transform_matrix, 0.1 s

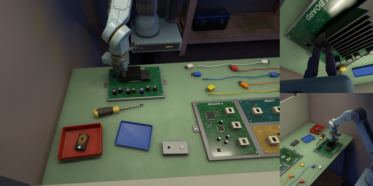R 549 -142 53, 0 0 -100, 43 90 0, 15. Camera 1055 -79 570, -61 1 -79, 5 100 -3
matrix: -0.901 0.434 -0.001 0.549 0.434 0.901 0.004 -0.142 0.003 0.003 -1.000 0.053; gripper: 0.015

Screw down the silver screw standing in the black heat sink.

matrix: -0.998 -0.057 -0.003 0.545 -0.057 0.998 0.003 -0.141 0.003 0.003 -1.000 0.053
